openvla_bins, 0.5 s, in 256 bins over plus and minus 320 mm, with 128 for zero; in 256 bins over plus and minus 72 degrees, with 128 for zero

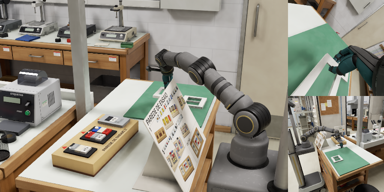R 116 -37 1893, 0 93 37, 36 -35 86, 19, tips 13 24 104, 17 55 105, 3 56 105. Base. Camera 793, 0 -93 -38

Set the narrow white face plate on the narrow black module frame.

128 128 128 128 128 128 13 128 128 128 128 128 128 128 128 128 128 156 128
